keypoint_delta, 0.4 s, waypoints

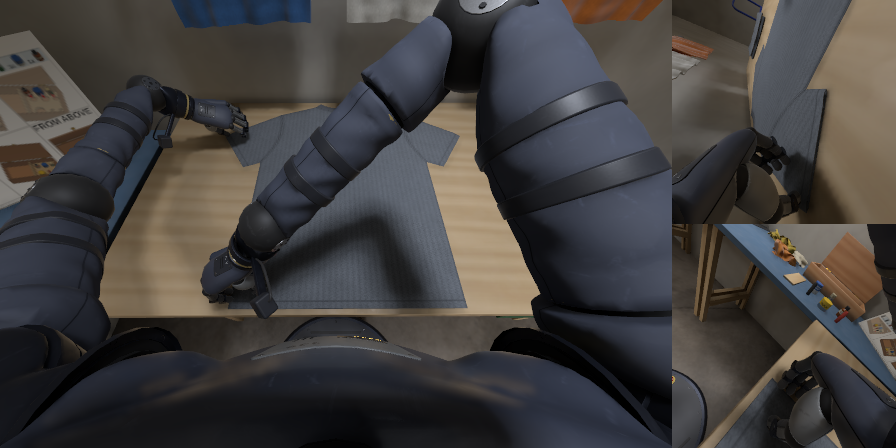R -194 467 106, 0 100 -4, -97 -1 -25, 36, tips 15 21 124, 21 72 125, 4 72 125, -12 73 122, -28 75 110. L -318 468 596, 5 86 50, -100 4 2, 36, tips 15 -22 124, 21 -72 125, 4 -72 125, -12 -73 122, -28 -75 109. Base. Head 0 60. Camera 1292, 0 87 50, 100 0 0

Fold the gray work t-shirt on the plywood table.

R500508500505501502496501499t500500500i500500500m500500500r500500500l500500500 L501509505496499500505499500t500501500i500500500m500500500r500500500l500500500 B500500500
